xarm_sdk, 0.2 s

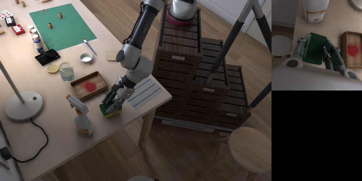R 555 636 73, 47 34 -81, 58 -82 -1, 46. Camera 416 1160 903, 3 -61 -79, -98 -16 8
arm.set_servo_cartesian([555.4, 636.2, 72.7, -179.4, -35.4, 34.8])
arm.set_gripper_position(349)

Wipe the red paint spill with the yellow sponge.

arm.set_servo_cartesian([587.9, 599.0, 99.9, -179.3, -35.3, 34.7])
arm.set_gripper_position(340)
